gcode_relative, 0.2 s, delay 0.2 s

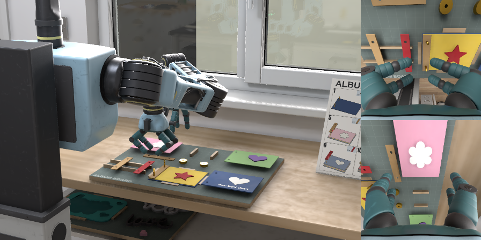R 552 -97 888, 0 0 -100, 100 1 0, 112, tips 19 -64 131, 19 65 131, -19 65 131, -19 -64 131. L 360 -120 875, 1 0 -100, 0 -100 0, 28, tips 19 22 109, 19 -22 110, -19 -22 109, -19 22 109. Base. Camera -1130 -885 1513, 87 40 -30, 41 -91 -1

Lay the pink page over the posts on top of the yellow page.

T1 G91 G1 X-0.5 Y29.9 Z-6.0
T2 G91 G1 X0.1 Y40.2 Z-1.5 A0.0 B0.0 C0.0 S28.5
